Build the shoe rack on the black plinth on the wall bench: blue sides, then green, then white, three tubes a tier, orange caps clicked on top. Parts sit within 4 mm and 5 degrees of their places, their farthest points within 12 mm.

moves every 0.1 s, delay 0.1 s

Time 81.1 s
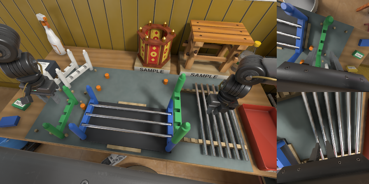C554 R592652327501600500599499487020e632553294 L404627329495600500401495509044e359537301 E509554

L500520500
L501533500
L501542501
L500544500
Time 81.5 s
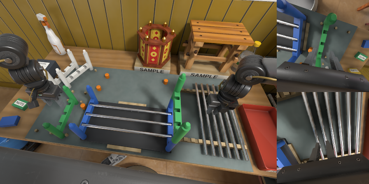C554 R592652327501600500599499487020e633553294 L405638329495600500401495509044e361541303 E509554

L500540500
L500536500
L500535500
L500530500
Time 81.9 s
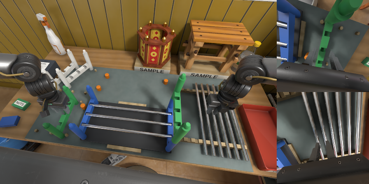C554 R592652327501600500599499487020e633553294 L405655329495600500401495509044e363550307 E509554

L501523500e501519500
L500513499e499512498
hold
hold
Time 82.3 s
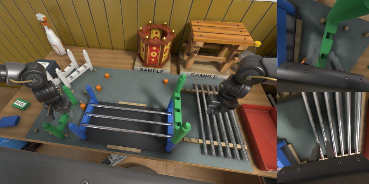C554 R592652327501600500599499487020e633553294 L405663329495600500401495509044e364557308 E509554

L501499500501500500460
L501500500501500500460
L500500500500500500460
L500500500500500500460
